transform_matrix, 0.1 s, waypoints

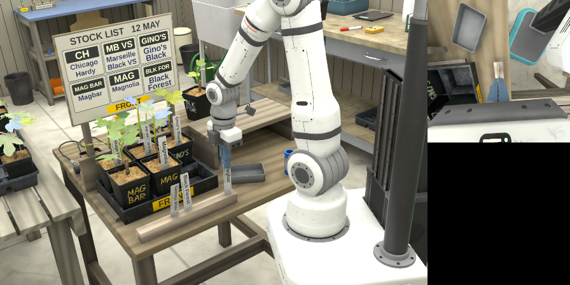R 254 -251 142, 1 -2 -100, -47 88 -2, 0. Base. Camera 353 945 822, -5 -89 -45, -99 9 -7
matrix: -0.885 -0.466 0.009 0.254 -0.466 0.885 -0.016 -0.251 -0.001 -0.018 -1.000 0.142; gripper: 0.000
base: 0.000 0.000 0.000

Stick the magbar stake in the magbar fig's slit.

matrix: -0.885 -0.466 0.009 0.254 -0.466 0.885 -0.015 -0.251 -0.001 -0.018 -1.000 0.162
base: -0.001 0.000 0.000
